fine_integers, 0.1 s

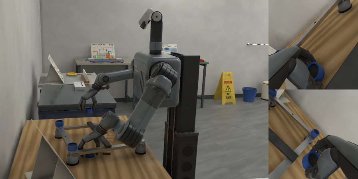R 335 -461 147, 0 0 -100, 96 29 0, 44, tips 17 19 123, 27 80 125, 6 80 125, -15 73 121. L 373 -70 22, 0 0 -100, -99 17 0, 58, tips 17 -11 123, 27 -86 125, 6 -85 124, -16 -83 121. Base. Camera 546 1445 712, -25 -94 -22, -97 25 3
33460,-46076,14690,-18731,-25206,60,4441,1692,1878,12342,2654,7978,12496,560,7960,12479,-1495,7332,12070,37283,-6981,2167,-20181,24023,34,5803,1712,-1064,12342,2709,-8569,12505,560,-8465,12442,-1585,-8340,12117,0,0,0

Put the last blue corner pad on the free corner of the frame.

33456,-46068,14709,-18731,-25207,61,2916,1889,3576,12039,2556,6844,12379,560,7238,12361,-1521,7320,12072,37288,-6964,2180,-20186,24015,29,4928,1712,-1564,12342,2609,-7869,12505,560,-7665,12442,-1585,-7840,12117,4,0,4
